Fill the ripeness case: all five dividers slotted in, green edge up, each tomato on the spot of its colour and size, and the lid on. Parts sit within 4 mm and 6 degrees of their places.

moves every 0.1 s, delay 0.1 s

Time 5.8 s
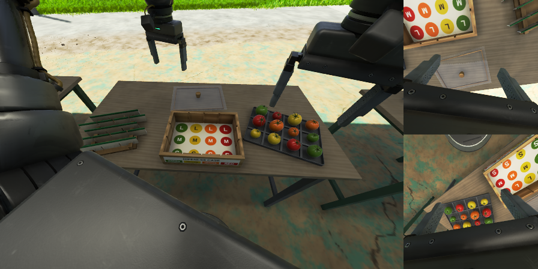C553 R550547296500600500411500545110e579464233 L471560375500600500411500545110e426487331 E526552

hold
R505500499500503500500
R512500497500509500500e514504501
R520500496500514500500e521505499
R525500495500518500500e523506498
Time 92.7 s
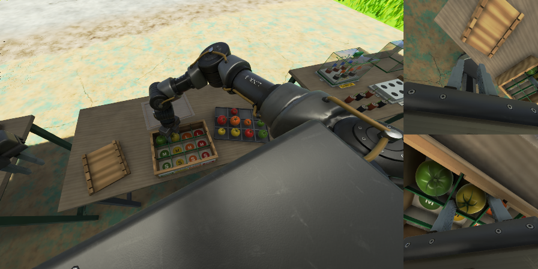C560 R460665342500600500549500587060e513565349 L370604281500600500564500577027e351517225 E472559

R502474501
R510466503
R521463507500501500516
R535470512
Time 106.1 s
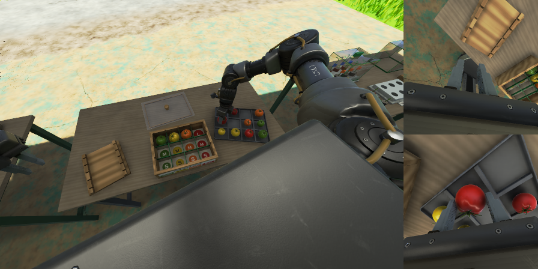C560 R532667373500600500549500587056e577560356 L370605281500600500564500577027e351517225 E472559

R496461498
R492456495
R482459489
R472467483e482479504
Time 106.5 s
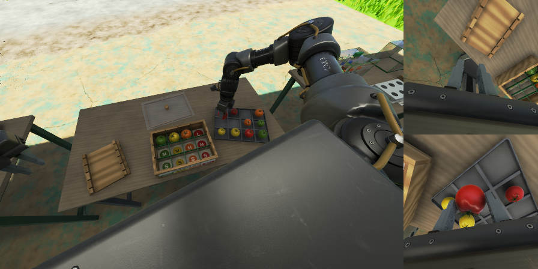C560 R530653372500600500549500587056e580552356 L370605281500600500564500577027e351517225 E472559

R463480478
R458491475
R455499473
R456502473
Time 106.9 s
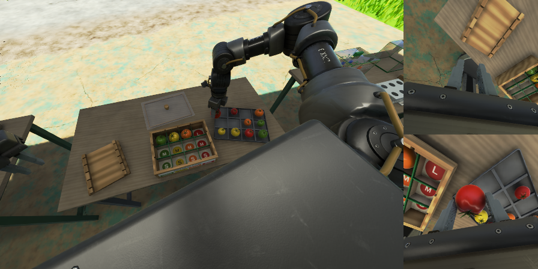C560 R517643364500600500549500587056e570546359 L370604281500600500564500577027e351517226 E472559

R459504475
R464505478
R472505483
R482503490
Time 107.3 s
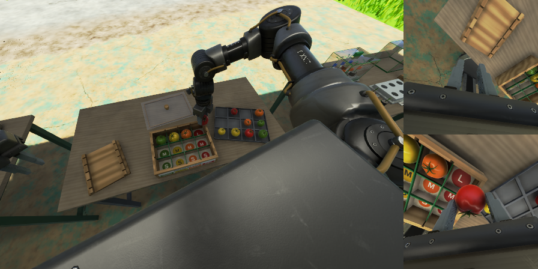C560 R498645354500600500549500587056e551549360 L370604281500600500564500577027e351517225 E472559

R492502495
R498501498500501501500
hold
hold
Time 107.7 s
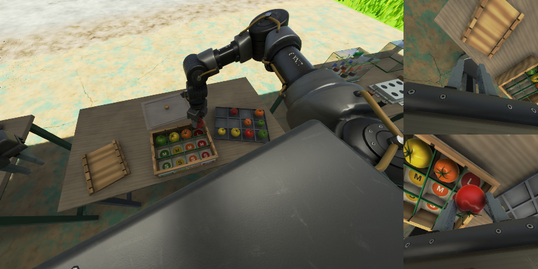C560 R495646352500600500549500587056e549550360 L370604281500600500564500577027e351517225 E472559

hold
R500507500
R500516501e494508500
R500526501
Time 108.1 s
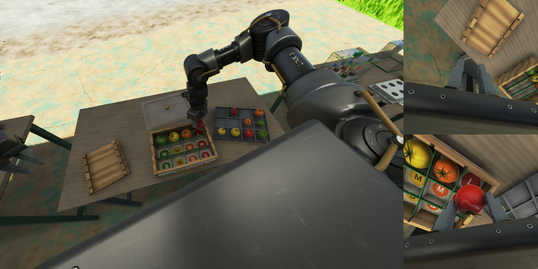C560 R495647352500600500549500587056e549551360 L370604281500600500564500577027e351517225 E472559

R500531500500499500500
R500532499
R500529500
R501522500
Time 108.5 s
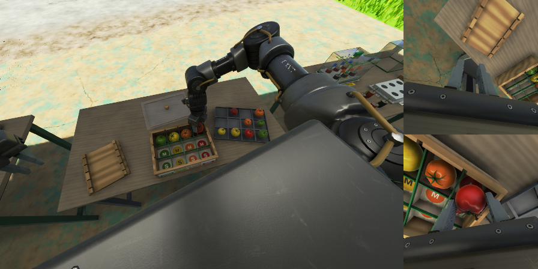C560 R495660352500600500549500587056e546560359 L370604281500600500564500577027e351517225 E472559

R501516500500500500510
R500509500500500500504
hold
hold
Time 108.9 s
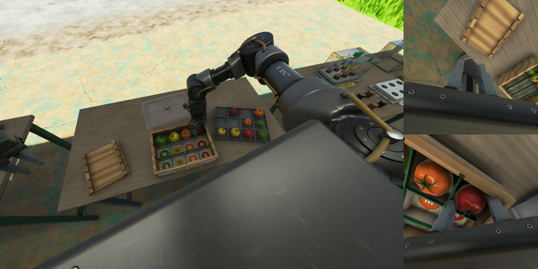C560 R495666352500600500549500587060e545563358 L370604281500600500564500577027e351517225 E472559

hold
hold
R500495500
R500489500
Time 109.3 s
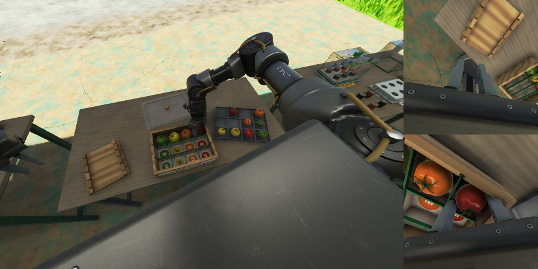C560 R495666352500600500549500587060e545563358 L370604281500600500564500577027e351517225 E472559

R500480500
R502473499
R513465499
R526461499500500500509
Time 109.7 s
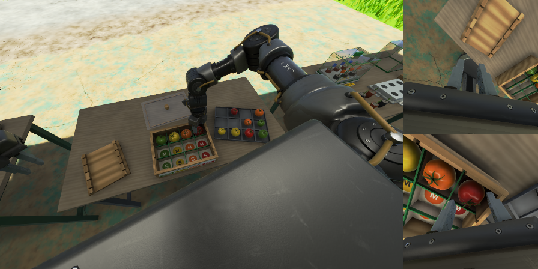C560 R496657352500600500549500587060e547558359 L370604281500600500564500577027e351517225 E472559

R542470499e542476502
R554484499e553484499
R560495498
R561499498
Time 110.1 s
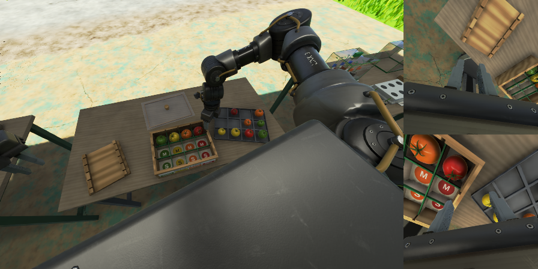C560 R516647351500600500549500587069e569549359 L370604281500600500564500577027e351517226 E472559

R561500498
R560500498
R560500498
R561500498e558498472
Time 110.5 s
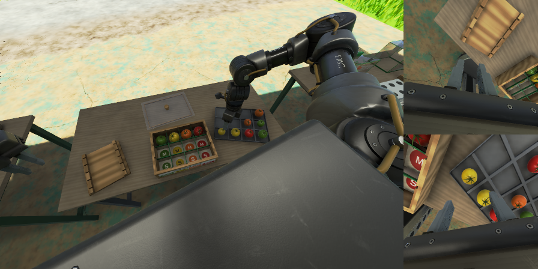C560 R541647350499600500549500587069e595549351 L370604281500600500564500577027e351517225 E472559

R561500498
R560501498
R561501498
R560501498
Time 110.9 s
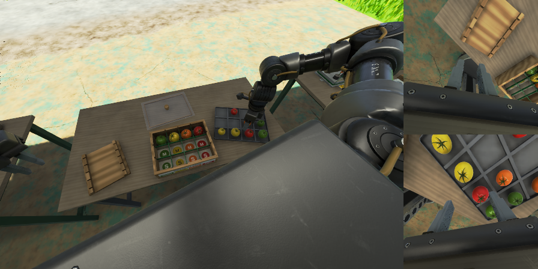C560 R562647349499600500549501587069e612549340 L370604281500600500564500577027e351517225 E472559

R558502498
R554504498
R541504498
R527504499
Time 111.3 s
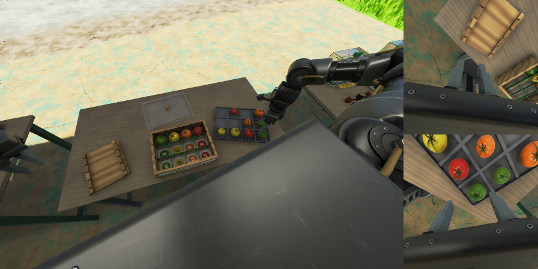C560 R586648348499600500549501587069e632552319 L369604281500600500564500577027e351517226 E472559

R513502500
hold
hold
hold
